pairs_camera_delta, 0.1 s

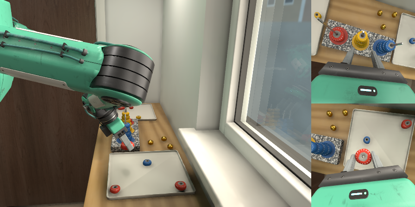R -104 145 922, 41 77 48, 46 28 -84, 49. L -185 54 1159, 47 81 35, 19 29 -94, 53. Base. Camera 516, 2 -95 -30

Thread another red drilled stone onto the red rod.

R: position x=-14 y=-35 z=+35 rotation rx=+0.0 ry=-0.7 rz=-0.2 grip=-10 | L: position x=-3 y=-12 z=+53 rotation rx=+0.0 ry=-1.5 rz=-0.5 | base forward=+0 left=+0 turn_left=+0.0
